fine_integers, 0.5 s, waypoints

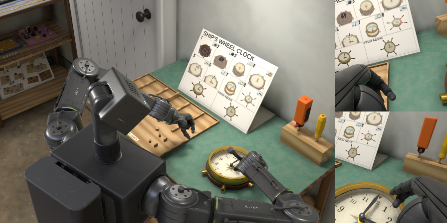R 540 -151 884, 12 52 -85, 99 -16 4, 58, tips 12 9 104, 20 88 105, 5 70 105, -8 34 55, -18 33 50. L 565 91 881, 6 -38 -92, -99 -13 -1, 12, tips 13 -22 104, 13 -56 105, 5 -37 62, -8 -33 56, -18 -33 50. Base. Camera -530 -652 2054, 61 48 -63, 61 -79 -1
53962,-15116,88399,-20753,-17868,-6301,5753,1244,866,10438,2001,8758,10486,524,7001,10519,-827,3362,5518,-1824,3288,4979,56517,9071,88117,21466,-18858,4417,1169,1274,-2184,10409,1299,-5569,10497,515,-3658,6209,-790,-3338,5552,-1799,-3291,5005,0,0,0

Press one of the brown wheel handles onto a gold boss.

54798,-12972,88135,-19775,-20230,-4742,4711,1248,1598,10440,1995,8753,10489,520,5881,10520,-833,3376,5486,-1768,3286,4939,54983,20641,87383,26442,-14554,5692,1236,1275,-2153,10415,1276,-5678,10507,516,-3727,6216,-890,-3338,5552,-1699,-3291,5004,0,4,1
